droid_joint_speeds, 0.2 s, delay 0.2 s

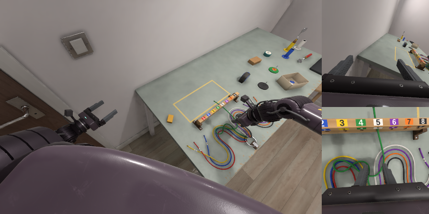R joints 78 54 -102 89 -48 -10 -115, 562 -260 868, 31 15 -94, 80 -57 18, 34. L joints -46 13 43 109 -46 30 -151, 354 396 946, 94 -33 -11, -31 -93 20, 110. Torso joints 786. Base. Camera 120 25 1484, 51 18 -84, 34 -94 0

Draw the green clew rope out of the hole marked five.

[-0.27, -0.08, 0.14, -0.37, 0.61, 0.62, -0.19, 0.69, 0.00, 0.00, 0.00, 0.00, 0.00, 0.00, 0.00, 0.00, 0.000, 0.000, 0.000, 0.00]
